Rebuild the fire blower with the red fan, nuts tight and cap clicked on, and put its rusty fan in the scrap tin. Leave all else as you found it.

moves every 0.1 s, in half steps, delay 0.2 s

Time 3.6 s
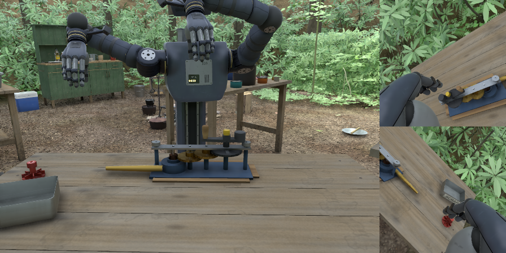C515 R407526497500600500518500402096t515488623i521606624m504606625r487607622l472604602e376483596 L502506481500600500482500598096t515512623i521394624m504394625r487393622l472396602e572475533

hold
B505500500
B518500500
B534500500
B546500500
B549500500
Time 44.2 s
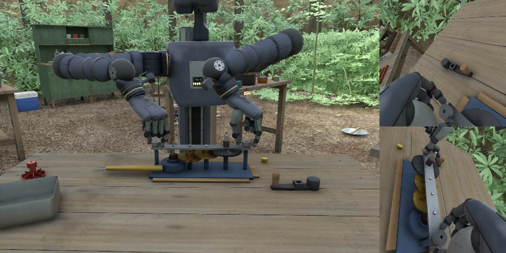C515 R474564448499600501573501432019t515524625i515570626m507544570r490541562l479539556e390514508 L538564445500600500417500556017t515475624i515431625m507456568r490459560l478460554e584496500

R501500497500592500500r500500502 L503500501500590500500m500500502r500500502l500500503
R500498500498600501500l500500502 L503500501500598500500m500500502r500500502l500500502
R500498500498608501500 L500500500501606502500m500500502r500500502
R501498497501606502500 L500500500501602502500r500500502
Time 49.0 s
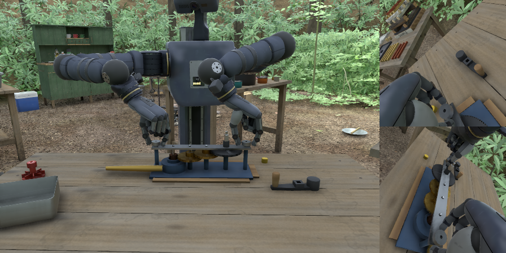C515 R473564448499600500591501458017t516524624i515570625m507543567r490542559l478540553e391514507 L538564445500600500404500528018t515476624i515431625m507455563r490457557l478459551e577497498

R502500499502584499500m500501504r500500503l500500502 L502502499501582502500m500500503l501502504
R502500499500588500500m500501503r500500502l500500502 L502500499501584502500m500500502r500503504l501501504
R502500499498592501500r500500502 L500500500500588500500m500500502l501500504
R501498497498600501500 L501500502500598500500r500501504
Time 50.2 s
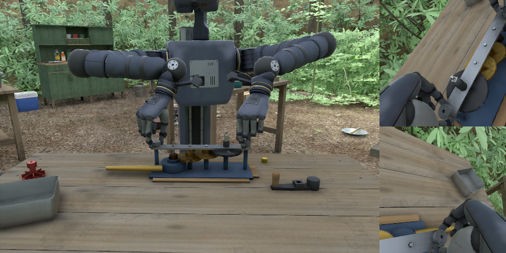C515 R474564448501600500429501429013t515527624i515567626m506543574r490540566l479539560e414508487 L538564445500600500559500581011t516472625i515436626m506456574r490460566l478461560e615500513

R496500501500416500500t500509498i501488497m500500498r500500498l500500498 L499498503502416499500t500485495i502514495e470486483
R496500501500404500500t501514496i502484495m500500497r500500497l501500497 L498498501500404500500i502515495m500500497r500500497l501500497
R499500503500394500500t501517495i503484495m500500497r500500497 L499498498499394498500t502487496i502515495m500500497r500500497
R501500502500390500500i503484495m500500497r500500497l501501497 L500498500499390498500t504487496m500500497l500500498
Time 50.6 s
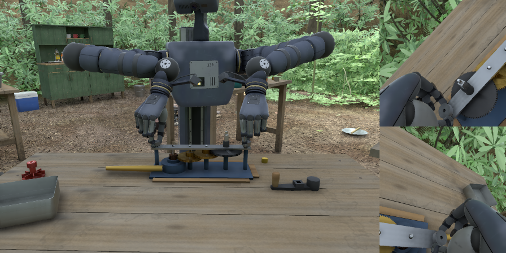C515 R474564448500600500475500403009t516529624i515563625m506543572r490540564l479539558e403507495 L538564446500600501510499599009t513470623i516436625m506456571r490460563l479461557e610498510

R501498502499396498500m500500497r500500497 L500498500499396498500m500500497r500500497l500500498
R500500500501408497500m500500497r500500497l500500498 L500498500499408498500m500500497l500500498
R500500500501414497500i502483494m500500497r500500497l500500498 L500498500502414499500m500500497r500499497l500499498
R500498500499416498500t500515495i502484495m500500497l500500498 L500498500502416499500
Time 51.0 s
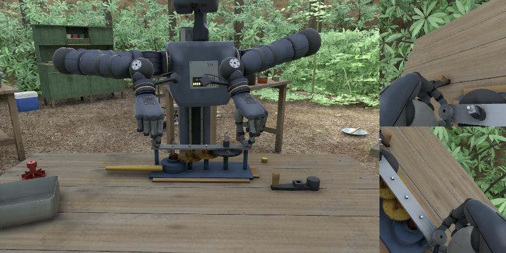C515 R474564448499600501547501412008t516530624i516564625m506543568r490540561l479540555e391510506 L539564445500600500440500580009t514470623i516437625m506456567r490461559l479461554e594497503

R500498500499418498500m500500497r500501498l500501498 L498498501500418500500t504486496i501513496m500500497l500499498
R500500500499418498500t500516495i503483495r500501498 L498498501500418500500t504488497i501511497m500499498r500499499
R500500500499414498500t500514495i503485495m500501498l500501499 L498498501500416500500t504486496i501513496m500499498l500499499e439538485
R500498500499412498500t499511497i501489497r499501499l500501499e527526464 L500498500502412499500r500499499l500499499
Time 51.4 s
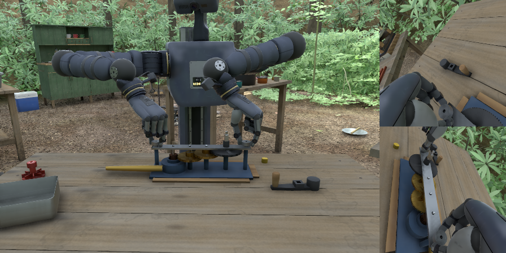C515 R474564448499600501589501454008t516530624i515563625m507543564r491540558l479540552e390512507 L539564445500600500405500531009t514470623i516436625m506456564r490459557l478459552e579500498

R500500500500404500500t499508498i501491498m500501499 L501500502502404499500i502515496r500499499e426524492
R501500502500394500500t499510497i501489497r500501499l500501499 L501502504502396499500t502491498i501510497r500499499e416496500
R500500500500402500500t499512497i502487496r500502499 L501500502500406500500t502490498i502511497r499498499e416482504
R500500500500420500500t500514496i503485495 L500500500499424498500t501488497i502512496e427492510
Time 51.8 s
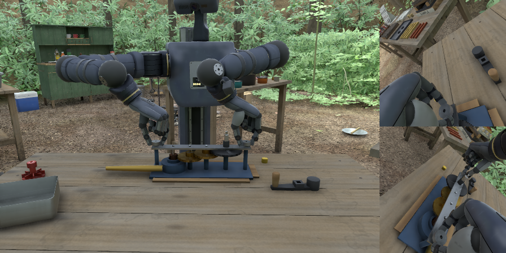C515 R474564448500600500598500522009t516530624i515564626m507545563r490541557l478541551e399516498 L539564446500600501407500462009t516470624i515436625m506455563r490458556l478458551e564505496

R500498500500442500500t500516495i503484494 L500498500500444500500t501486496i502514496e442500509
R500498500501470502500t499515495i502485495 L500498500501470502500t501487497i501512497
Rt499510497i501490497 Lt501492498i501508498
Rt499507498i501493498 L499500503500500500500t502495499i501507498
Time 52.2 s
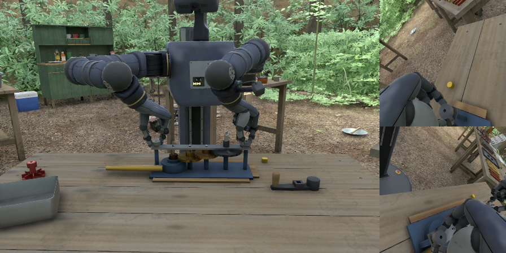C515 R474564448500600501580499561009t516530624i515563625m507545563r490543556l478542551e408517490 L539564445500600500431500427009t515469624i515436625m506455563r490457555l478458551e552504498

Lr500500501
Rl500500501 Lm500500501
Rm500500501
L500500500
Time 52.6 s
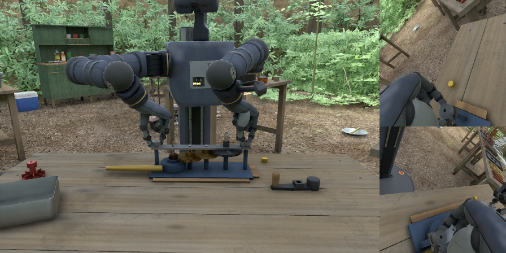C515 R474564448500600501579500561010t516530624i515564625m507545563r490543556l478542551e408517490 L538564445500600500431500427010t516470624i515436625m506455563r490457556l478458551e552504498

R501498502
L500502500
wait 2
R500498500500532500500t499506499i501493499 L501500502500532500500t500494498e523480498
R500498500500566500500t499503499i500497499 L501502502500566500500t500498499i500503499e551468498
R499498503498592501500t501500500i500501500 L501500502500592500500t500501500i500499500e573476496
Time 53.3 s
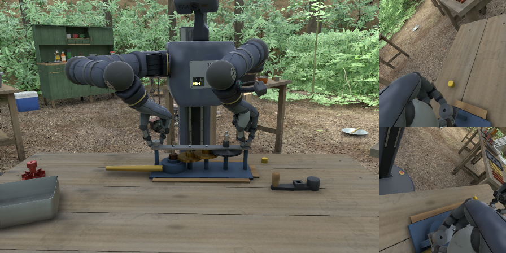C515 R474564448500600501584500554010t515529624i515564625m507545564r490543556l478542552e406517492 L539564445500600501425501434010t516470624i515436625m506455563r490457556l478458551e554503498

R500498500498604501500t501498500i500502500 L500500500501604502500t500501500i500498500e588492496
R500498500499602498500t501497500i500503500 L499500498501604502500t499503500i500497500e590500500
R500500500499596498500t501496500i500503500 L501498497498596501500t499504500i500497500
R501500502500590500500 L500498500498588501500i500497500
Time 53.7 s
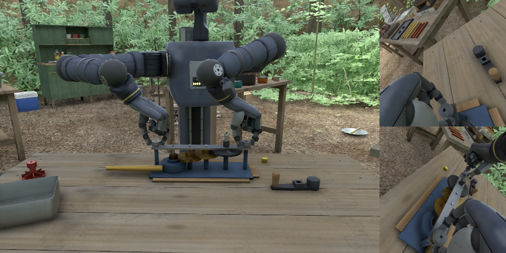C515 R473564448500600500599501486014t515527624i515567626m507545564r490543556l478542552e393515503 L538564445500600501400500499014t516473624i515433625m506455563r490457556l478458551e571500497

R501498502500586500500t500498500i500502500m500499505r500500503l500499501 L501498502500584500500m500501505r500501502l500501501e567482513
R501500502500582500500m500500506r500499504l501497503 L501500502500582500500m500502507r501503504l501502505
R502502499500584500500m500500506r500498507l501497504e504506494 L502502499500582500500t499501500m500501507r501503505l501501504
R501500497500588500500t500499500m500500505l501499505 L502500499500586500500m500500505r500501506l501501506
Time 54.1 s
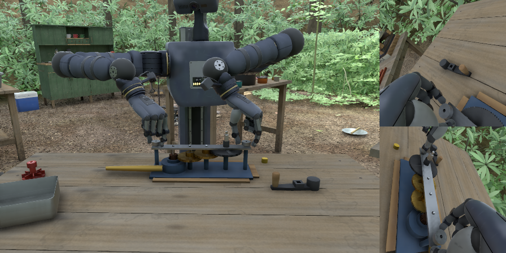C515 R473564448500600501572501430018t516524624i515570626m507544568r490542559l478540553e389512509 L538564445500600500419500559018t516476624i515430625m506457568r490458558l478460553e585496500

R499500498500594500500m500499504r500500503 L500500500501592502500m500499503
R502498499500604500500m500500502r500500502l500501503 L501500502501600502500m500500502r499499503l500501503
R502498499501608502500m500500502r500500502l500500502e566490430 L503500501501606502500m500500502r500500502
R502500499499602503500 L502502499501602502500l500500501e575520536
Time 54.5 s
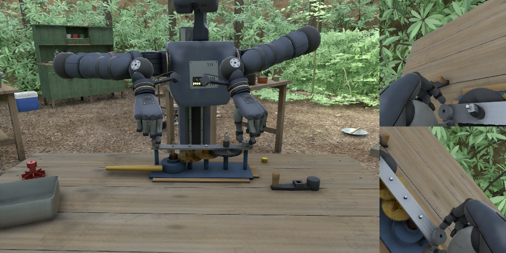C515 R473564448501600501511501401018t515524624i515570626m507543573r490541564l479539558e395513502 L538564445500600501475500597018t515476624i515430625m506457573r490459565l479461559e601495507

R499502498499596503500t500501500i500498500r500499501e575490438 L502502499501594502500i500502500
R498502501501588502500t499509500i500489500 L500502500501586502500t500491500i501510500
R500496500503582501500t499511500i500489500e568474455 L501496497499578503500t500489500i501512500e528522511
R500498500503540501500t500502500i500496499e536458478 L501498497499536503500t500490500i500506500
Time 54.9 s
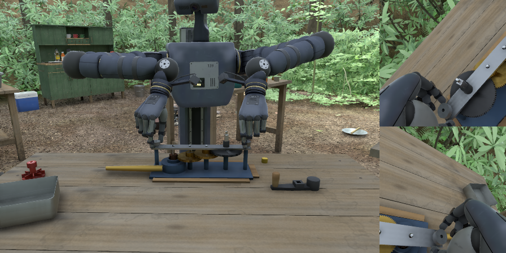C515 R474564448501600499444500417014t515526624i515567626m507543574r490540566l478539559e409512490 L538564446501600501544499590015t515474624i515433626m506457574r490460566l478461559e614500513

R500500500501478502500t501505498i501492497m500500498r500500499l501500499e491464510 L502500499500476500500t500498499i500504498
R499502503500432500500t503512496i503486495m500500497r500500497l501500497 L501502502502432499500t499491496i501510496m500500497r500500498l501500498e479490489
R499500503502412499500t502515495i503484494m500500497 L498502501499410498500t500486495i503517494r500500497
R500498500502402499500t501516495i503482494m500500497r500500497l501500497 L499500498500400500500t501488496m500500497r500500497l501500497
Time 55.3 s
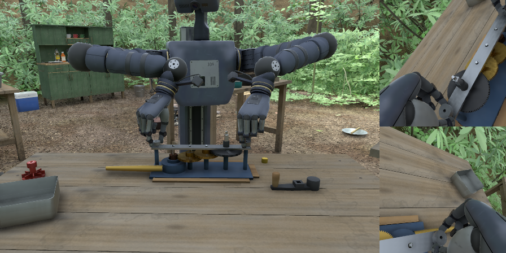C515 R474564448500600500448500415009t516530624i515564625m507544573r490540565l479539558e409506490 L538564446500600501539499592010t515471624i515435626m506457574r490460565l479461559e613499513

R501498502500394500500t499515496m500500497r500500497 L502500499500394500500t502487496m500500497r500500497
R501498502499392498500i502483495m500500497r500500497l500500498 L500500500499392498500t503487496i501515495m500500497r500500497l501500498
R501498502499398498500m500500497r500500497l500500498 L500498500499398496500m500500497r500500497l500500498
R501500502499408498500 L501498502501406497500t504486496i501514495m500500497r500500497l500500498
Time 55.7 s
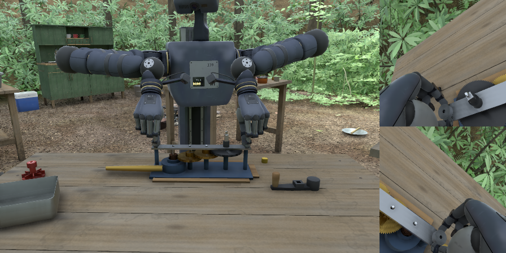C515 R474564448499600501520501402008t516531624i515564625m507544569r490540561l479539555e394509503 L538564445499600500465500594009t513471623i517437625m506457569r490460561l479461556e600497506

R501500502499414498500m500500497r500501497l500501498 L501500502502412499500
R500498500499416498500 L501500502502416499500t503488497i501511496m500500497r500499497l500499498
R500500500499418498500m500500497e506500493 L499498503499418498500t502496499i500505499m500500497l500499498
R500500500500416500500t501515495i503483494r499501499l500501499e511512483 L499498503499418498500i501505499m500499498
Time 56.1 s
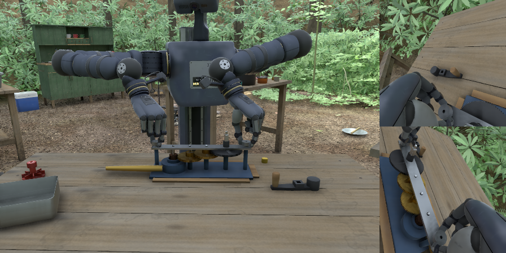C515 R474564448500600500575500434009t515530624i515564626m507544565r490541558l479540552e390512508 L539564445499600500415499553009t515471624i515437625m507456566r490460558l479460553e585499500

R501498502500414500500e523530470 L499498503500416500500t502495499i501507498m500499499r499499499l500499499e441540486
R501500502500410500500m500501499r500501499l500501499 L500500500500412500500t501494499i501508498m500499499
R501500502500398500500 L501504502502402499500t501496499i501507498r500498499e423516495
R501498502500396500500 L501502502502398499500t501494499i501508498e412488503
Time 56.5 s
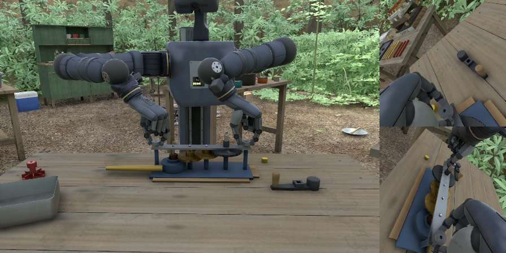C515 R474564448500600500600500491009t516530624i515563625m507544563r490541557l478541551e394516503 L539564445500600500400500492010t515471624i515436625m507455563r490458557l478459552e572506497

R501498502501412497500t500516495r499502499 L498500501500412500500t501491498i501509497e419486507
R501498502500430500500t500515496i503484495r499501500 L500500500500430500500i501510497e431496511
R501498502500472500500t500507498i501493498 L500498500500474500500t501496499i501505499
R500500500500530500500t501500500i499500500r501499500 L498498501500532500500t500501500i501500500e519480504
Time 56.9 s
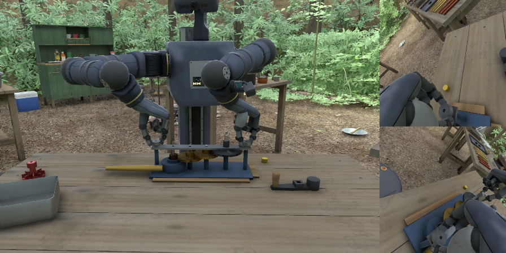C515 R474564448500600500585499553009t515530624i515563625m507545563r490543556l478542551e406517492 L539564445500600501425501434010t515471624i515437625m507455563r490457556l478459551e555504497

R498500501499576503500t500499500i499502500 L501500502501578502500t500503500i500499500e561472496
R498500501499602503500t500498500i500503500 L501500502501602502500t500504500i500498500e587480497
R500500500500606500500t500496500i500503500 L500498500499606503500t500503500i500498500e593496497
R500498500499600498500t500496500i500504500m500499503r500499502l500499502 L499498498499598503500i500498500e582496501
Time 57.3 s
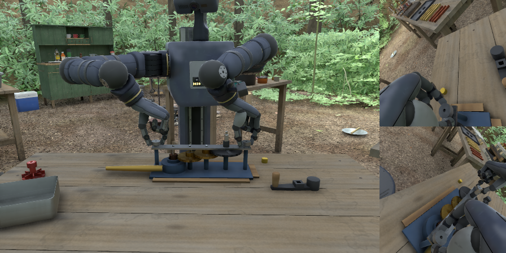C515 R473564448499600501599501512013t515528624i515567626m507545563r491542556l478542551e398516499 L539564446500600501404501473014t515474624i515434625m507455563r490457556l478459551e564500497

R501498502497592499500m500499507r500499504l500499503 L499498498498590501500
R501498502497586499500m499498507r499499507l501498506 L500498500498586501500i500498500m500501503r500502502l500501502
R501498502500582500500m499500506 L501500502500582500500t500501500m500501507r500501504l501503503e570488514
R503500501502584499500m500500504r500500504l500500503 L501500502500582500500i500498500m500502507r500503505l501501505
